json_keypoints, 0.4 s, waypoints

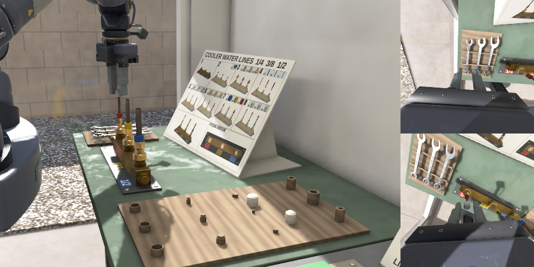R 380 274 954, 0 0 -100, 54 -84 0, 29. L 409 492 949, -1 0 -100, 0 -100 0, 24. Base. Camera 195 -843 1131, 34 91 -26, 94 -35 1
{"right": {"points": [380.4, 274.1, 1074.2, 367.5, 294.6, 954.2, 393.5, 253.7, 954.2]}, "left": {"points": [410.0, 492.5, 1069.0, 409.2, 470.3, 949.0, 409.4, 514.3, 948.9]}, "base": [0.0, 0.0, 0.000]}

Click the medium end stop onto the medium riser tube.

{"right": {"points": [380.9, 272.7, 1086.6, 368.3, 292.8, 966.6, 393.6, 252.6, 966.6]}, "left": {"points": [410.0, 492.4, 1069.1, 409.1, 470.3, 949.1, 409.3, 514.4, 949.1]}, "base": [0.0, -0.1, 0.000]}
